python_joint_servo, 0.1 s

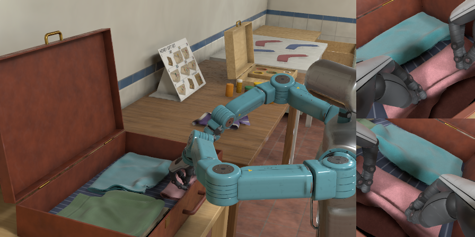R joints 119 26 -114 91 -96 45 -107, 610 -48 38, -21 30 -93, 98 9 -19, 0, tips 14 45 124, 22 49 125, 4 46 125. L joints 100 32 -86 95 68 -65 72, 603 59 36, -19 -31 -93, -98 4 19, 0, tips 12 -50 122, 21 -46 124, 3 -49 124. Torso joints 160. Base. Camera 64 1562 830, 34 -88 -33, -92 -38 6
right.servo_j([2.083, 0.458, -1.984, 1.596, -1.675, 0.793, -1.866])
right.gripper.move(0.000)
right.move_thumb(0.014, 0.045, 0.124)
right.move_index(0.022, 0.049, 0.125)
right.move_middle(0.004, 0.046, 0.125)
left.servo_j([1.739, 0.553, -1.503, 1.663, 1.184, -1.132, 1.263])
left.gripper.move(0.000)
left.move_thumb(0.012, -0.050, 0.122)
left.move_index(0.021, -0.046, 0.124)
left.move_middle(0.003, -0.049, 0.124)
torso.move(0.160)
base.move(0.000, 0.000, 0.000)

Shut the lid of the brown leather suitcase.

right.servo_j([2.088, 0.460, -1.980, 1.597, -1.670, 0.799, -1.868])
right.move_thumb(0.020, 0.076, 0.107)
right.move_index(0.019, 0.026, 0.113)
right.move_middle(0.005, 0.036, 0.119)
left.servo_j([1.744, 0.554, -1.499, 1.667, 1.188, -1.138, 1.264])
left.move_thumb(0.019, -0.076, 0.108)
left.move_index(0.018, -0.027, 0.113)
left.move_middle(0.005, -0.039, 0.119)
